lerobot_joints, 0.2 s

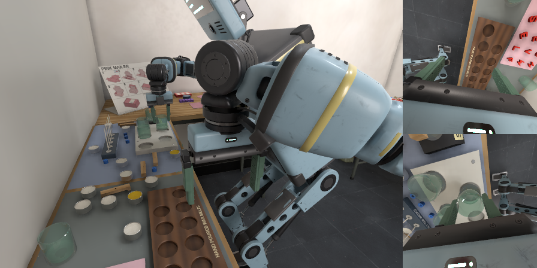R joints 132 69 -92 135 -84 92 -24, 380 -287 72, -1 0 -100, -100 1 1, 55. L joints 146 87 -87 131 -72 108 -43, 344 389 163, 0 0 -100, 100 -1 0, 110. Torso joints 294. Base. Camera 467 688 408, -25 -88 -40, -96 28 -2
{"right_j1.pos": 131.9, "right_j2.pos": 69.5, "right_j3.pos": -92.0, "right_j4.pos": 134.8, "right_j5.pos": -84.0, "right_j6.pos": 92.0, "right_j7.pos": -24.2, "right_grip.pos": 50, "left_j1.pos": 145.9, "left_j2.pos": 86.8, "left_j3.pos": -86.5, "left_j4.pos": 131.2, "left_j5.pos": -71.7, "left_j6.pos": 107.9, "left_j7.pos": -43.2, "left_grip.pos": 100, "t1.pos": 294.2, "forward.pos": 0.0, "left.pos": 0.0, "turn_left.pos": 0.0}

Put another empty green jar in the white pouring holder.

{"right_j1.pos": 130.3, "right_j2.pos": 69.7, "right_j3.pos": -92.8, "right_j4.pos": 135.2, "right_j5.pos": -86.0, "right_j6.pos": 90.8, "right_j7.pos": -24.1, "right_grip.pos": 40, "left_j1.pos": 145.9, "left_j2.pos": 86.9, "left_j3.pos": -86.5, "left_j4.pos": 131.2, "left_j5.pos": -71.7, "left_j6.pos": 107.9, "left_j7.pos": -43.2, "left_grip.pos": 100, "t1.pos": 294.3, "forward.pos": 0.0, "left.pos": 0.0, "turn_left.pos": 0.0}
